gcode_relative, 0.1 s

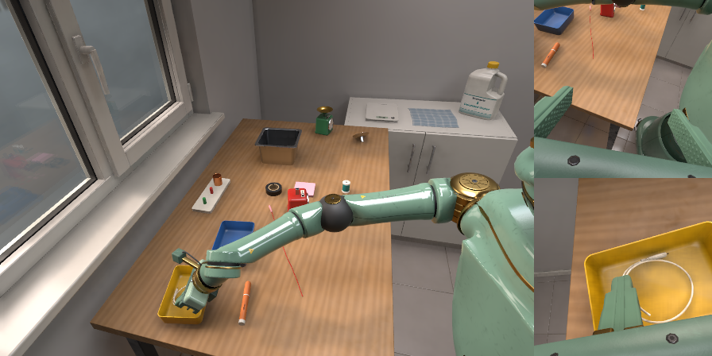R 810 -209 896, 63 -14 -76, -22 -97 0, 0. L 424 116 1113, -9 -82 -57, -99 15 -6, 110. Camera 594 315 1625, -4 -81 -58, -99 9 -6

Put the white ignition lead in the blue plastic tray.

T1 G91 G1 X-0.6 Y-2.9 Z20.6 A0.0 B0.0 C-0.5 S0.0
